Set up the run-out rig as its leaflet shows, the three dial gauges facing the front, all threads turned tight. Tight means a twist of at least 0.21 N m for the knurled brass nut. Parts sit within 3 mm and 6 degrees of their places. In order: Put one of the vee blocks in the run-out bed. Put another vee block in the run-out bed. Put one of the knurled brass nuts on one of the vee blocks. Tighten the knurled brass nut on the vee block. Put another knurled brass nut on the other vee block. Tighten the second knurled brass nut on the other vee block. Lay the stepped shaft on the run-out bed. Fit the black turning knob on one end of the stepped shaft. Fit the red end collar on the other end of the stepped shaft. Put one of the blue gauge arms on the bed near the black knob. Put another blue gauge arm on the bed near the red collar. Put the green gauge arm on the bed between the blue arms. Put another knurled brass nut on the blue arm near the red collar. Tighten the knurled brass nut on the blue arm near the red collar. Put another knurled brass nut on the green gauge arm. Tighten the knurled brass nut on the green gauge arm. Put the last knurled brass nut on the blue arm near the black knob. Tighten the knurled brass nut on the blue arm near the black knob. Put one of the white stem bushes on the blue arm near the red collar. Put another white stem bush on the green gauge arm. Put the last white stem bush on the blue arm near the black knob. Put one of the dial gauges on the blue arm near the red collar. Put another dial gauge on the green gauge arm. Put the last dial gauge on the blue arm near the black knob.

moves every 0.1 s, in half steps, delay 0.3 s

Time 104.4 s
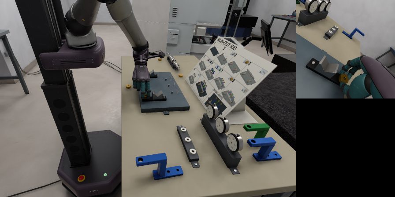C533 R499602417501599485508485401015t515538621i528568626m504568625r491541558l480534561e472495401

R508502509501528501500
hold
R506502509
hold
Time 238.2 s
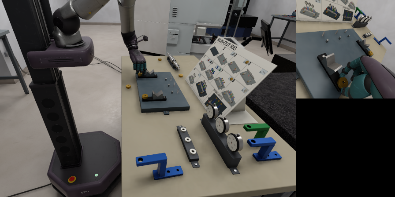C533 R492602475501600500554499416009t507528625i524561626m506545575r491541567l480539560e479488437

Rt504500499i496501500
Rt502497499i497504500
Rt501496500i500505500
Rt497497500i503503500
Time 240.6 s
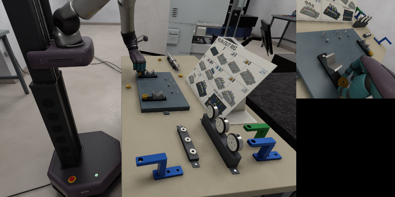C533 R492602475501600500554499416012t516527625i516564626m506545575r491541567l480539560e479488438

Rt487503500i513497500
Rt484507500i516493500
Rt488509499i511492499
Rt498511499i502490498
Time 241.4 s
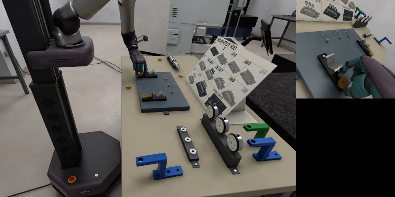C533 R492602475501600500554499416002t500533624i530556624m506545575r491541567l480539560e479488438

Rt516511498i492488494
Rt515513497i492487494
Rt516514495
Rt515516494i493486493
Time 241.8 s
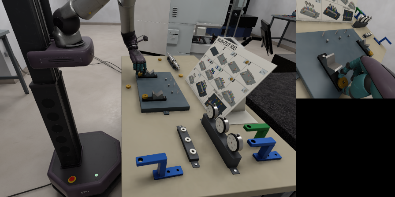C533 R492602475501600500554499416004t503532625i528557626m506545575r491541567l480539560e479488438

Rt515518494i494484493
hold
hold
Rt505499500i497501500
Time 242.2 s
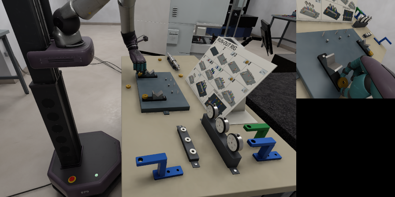C533 R492602475501600500554499416011t509528624i521562626m506545575r491541567l480539560e479488438

Rt504496500i497504500
Rt504496500i498505500
Rt497497499i503503499
Rt489501500i510500500
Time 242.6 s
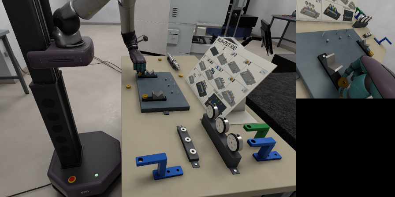C533 R492602475501600500554499416015t515525625i516565626m506545575r491541567l480539560e479488438

Rt484505500i515495500
Rt486508500i514492500
Rt494510499i506491499
Rt505513499i497487497
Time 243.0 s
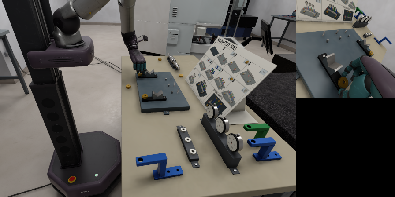C533 R492602475501600500554499416018t509523625i522567626m506545575r491541567l480539560e479488438

Rt512516498i491484495
Rt516511499
hold
Rt515511498i492487495
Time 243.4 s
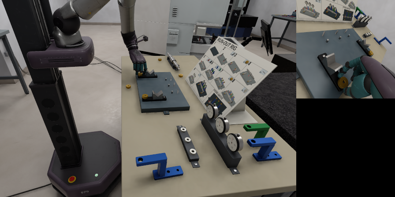C533 R492602475501600500554499416003t500533624i531557625m506545575r491541567l480539560e479488438

Rt515512497i492487494
Rt516514496i492486493
Rt516515495i493486493
Rt516516495i493485493
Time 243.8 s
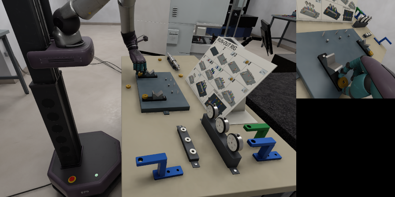C533 R492602475501600500554499416006t503531624i527558626m506545575r491541567l480539560e479488438

Rt516517494
hold
Rt509518495i499483494
Rt508512497i499489496
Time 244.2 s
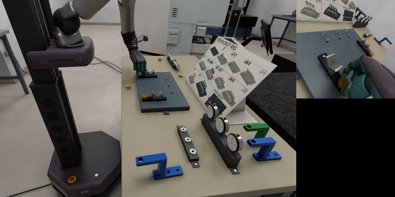C533 R492602475501600500554499416010t507529624i520562626m506545575r491541567l480539560e479488438

Rt508500500i498500499
Rt508495501i498505500
Rt507495500
Ri500503500
Rt500499500
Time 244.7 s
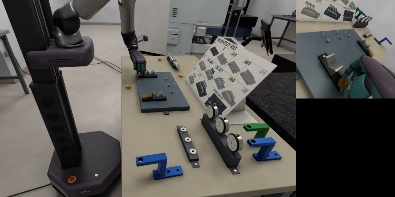C533 R492602475501600500554499416014t511526624i516565625m506545575r491541567l480539560e479488438

Rt499500500i501501500
Rt500501500i499500500
Rt500501500i500501500
Ri499501500m500499499r499499499l500500499
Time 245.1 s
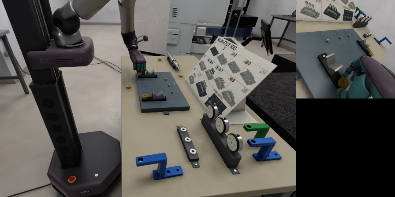C533 R492602475501600500554499416019t515523624i516568625m506545575r491541567l480539560e479488438

hold
Rt499499500i500503500m500499500
Rt499491502i500513502m499498511
Rt499480502i504523502m498512534
Rt500470499i506525500m498542547
Rt501476498i505520498m499561537
Rt501483497i505514497m502544516
Rt500492498i503509498m502522502
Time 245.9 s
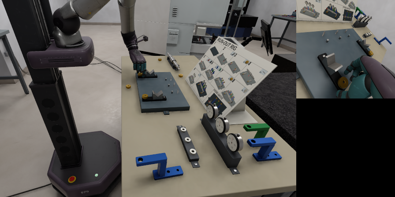C533 R492602475501600500554499416042t514510626i517587628m505547598r490540566l479539560e479488438

Rm502510499
Rt499500500i501499500m500502500
R500504506493500496500t500513501i500486501m500488500
R499504510480500489500t500516501i500486501m500488500
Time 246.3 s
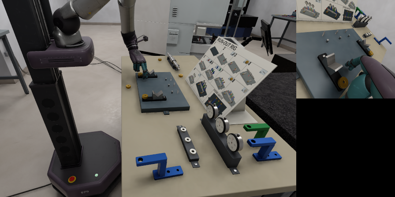C533 R492602475501600500554499416096t515488623i523605625m506600625r490540566l479539560e479488438

R499506513476500487500t500514501i500488500m500488500
R499504510482500490500t500511500i500490500m500488500
Rt500513500i500489500m500488500
R501502501t500513500i500489500m500488500
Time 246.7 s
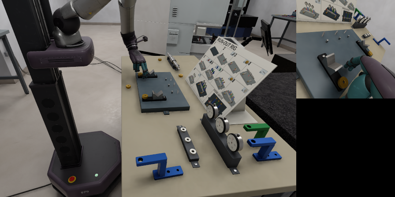C533 R492602475503600496554495416079t515499625i523593626m506593625r490540566l479539560e481489441

Rt500511500i500489500m500488500
Rt500509500i500488500m500489500
Rt500509500i500495500m500495500
Rt500503500i500494500m500496500
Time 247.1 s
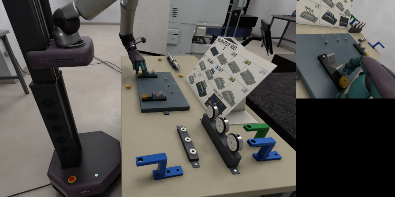C533 R492602476508599489553486416048t515515625i523579626m506578625r490540566l479539560e483491447

Rt500504500
Rt500505499i500495499m500496499
Rt501516496i499491498m500492497r500500497l500500498
Rt500501500i500501500m500501500r500501500l499500500
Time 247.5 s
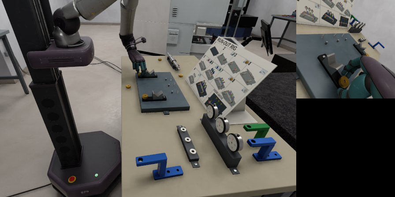C533 R492602476508599489553486416032t515524625i523571626m506570625r490540566l479539560e483491447

Rt500497501m500502501r500500501l500500501
Rl500500501
R500502503
hold
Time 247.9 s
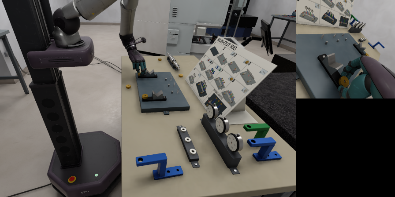C533 R492602476508599489553486416024t515528624i523566625m506567625r490540565l478539559e483491447

hold
Rm500499500
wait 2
Rt500507500i500495500m500494500
hold
Rt500507500i500495500m500499500
Rt501511497i500495499m500494497r500500499
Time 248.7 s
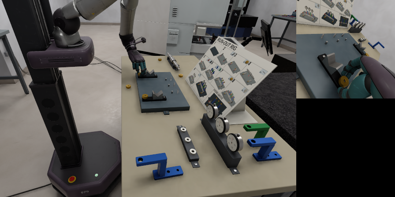C533 R491602476508599489553486416028t515525625i523568625m506568626r490540566l478539560e483491447

R501502504t503528489i498487495m499485493r500500497l501500498
Rt505540480i497480492m499478489
Rt503532486i498484494m499482492r500500497l501501497
Rr500500497
Rt503535484i497481493m499481491r500500497l501500498
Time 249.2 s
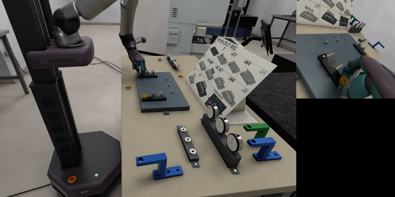C533 R491602476507599489553486416020t516531625i524565625m506565626r490540565l479539559e483491447

Rt504538481i496480492m500479490r500500497l500500498
Rt504537482m500480491r500500497l500500498
Rt503531487i498484494m501484493l500500498
Rr500501498l502497503
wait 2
Rt502531486r500500499l502498504
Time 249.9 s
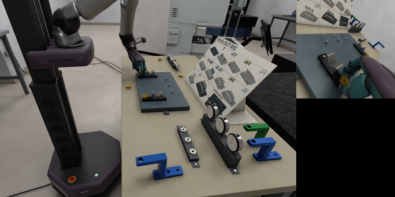C533 R491602476507599489553486416019t516531624i523565625m505565626r490540559l479540554e483491447

hold
hold
hold
hold
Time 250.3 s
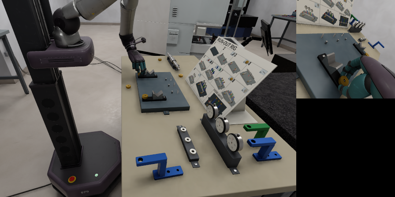C533 R491602476507599489553486416019t516531624i525564625m506565626r490540558l481535560e483491447

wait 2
R500500508500512500500e503506497
R499500513500526500500
R497500517500536500500
R496500521500540500500
R496500521500540500500
R497500517500542500500
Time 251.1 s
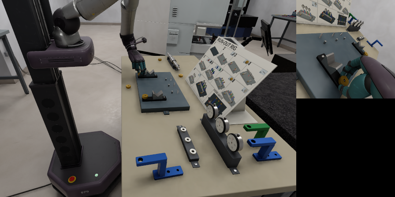C533 R491602476507599488548486413019t515532624i525565625m507566626r490540558l481535560e484492447

R497500514501542501500
R499500513501540501500e506514492
R497500511501528501500
Rl500499501
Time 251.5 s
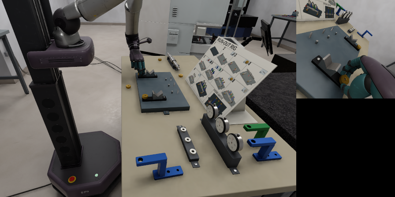C533 R491602477504599486523486404018t511536622i526567626m507570627r490540558l481535560e486496450

R494500511
Rt509524489
hold
R494500511501504501500i495483494
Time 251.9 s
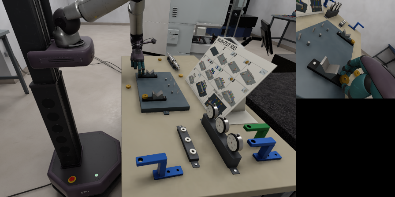C533 R492602478502599486509486401017t509537622i527567626m508572628r490540558l480534561e487497449

R497500511501516501500
R497500511501528501500
R500500511501538501500
R500500511501540501500
R500500511501530501500
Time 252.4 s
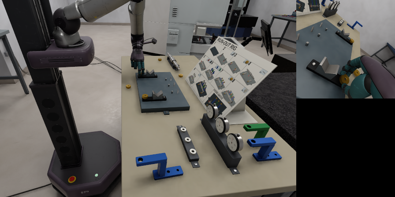C533 R492602478502599486505486401017t509537622i527567626m508572628r490540558l480534561e487498449

R497500511
hold
hold
R497500511501516501500
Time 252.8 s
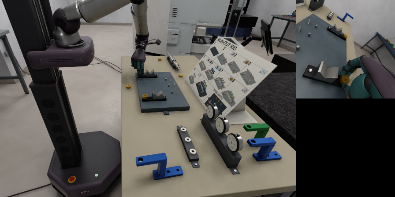C533 R492602478499599486485486402017t508538622i527566625m508572628r490540558l480534561e488499448

R497500511501528501500
R497500511501528501500
hold
hold
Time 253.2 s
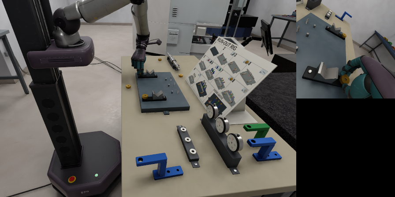C533 R493602478498599486481486403017t508538622i527566625m508572628r490540558l480534561e488499448

hold
R494500506t509518493i496488496m498482494
R496500499t503506498i499496499m499494498
R496500493t500499500i500501500m500501500
R497498492t500497500i500504500m500504500
